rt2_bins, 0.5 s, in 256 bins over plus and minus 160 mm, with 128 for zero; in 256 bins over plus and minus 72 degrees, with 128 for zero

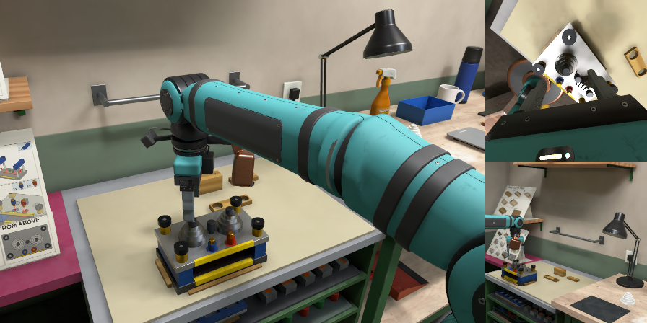R 485 -97 177, 0 0 -100, 64 -77 0, 80. Camera 8 333 601, 56 -69 -45, -77 -64 4

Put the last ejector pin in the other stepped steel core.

0 128 127 158 128 128 128 69
